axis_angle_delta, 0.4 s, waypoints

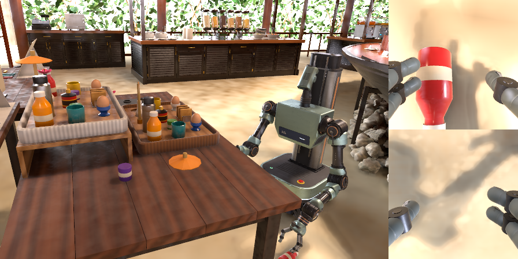R 564 -247 236, 2 -1 -100, 69 -73 2, 72, tips 0 -45 145, 12 44 147, -12 44 147. L 548 308 95, 64 -10 -76, -16 -99 -1, 69, tips 0 44 146, 12 -43 146, -12 -43 147. Base. Camera 1755 925 1259, -60 -71 -37, -77 63 3

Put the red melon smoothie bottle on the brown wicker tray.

right position: 0.0 0.0 0.0; gripper: 7.2; thumb: 0.0 0.0 0.0; index: 0.0 0.0 0.0; middle: 0.0 0.0 0.0
left position: -0.4 2.4 -0.7; rotation: -0.17 -0.68 0.72 6.5; gripper: 7.0; thumb: 0.0 0.0 0.0; index: 0.0 0.0 0.0; middle: 0.0 -0.1 0.0
base: 0.0 0.0 0.0
